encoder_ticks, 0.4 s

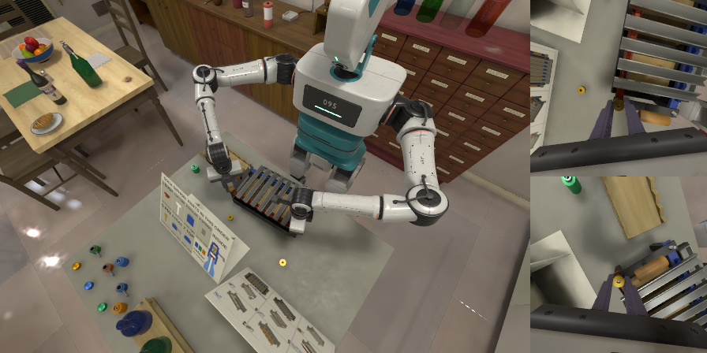R joints 95 44 -109 97 92 -75 0, 479 -230 129, 0 0 -100, -78 62 -1, 25. L joints 92 26 -104 95 -89 77 1, 463 95 129, 0 0 -100, -92 -38 0, 25. Torso joints 405. Base. Camera 731 186 986, -39 -33 -86, -59 81 -5
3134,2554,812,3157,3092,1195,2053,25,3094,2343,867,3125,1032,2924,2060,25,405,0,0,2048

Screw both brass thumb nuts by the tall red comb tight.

3138,2551,804,3155,3095,1200,2264,0,3093,2343,866,3125,1030,2923,2045,0,406,0,0,2048
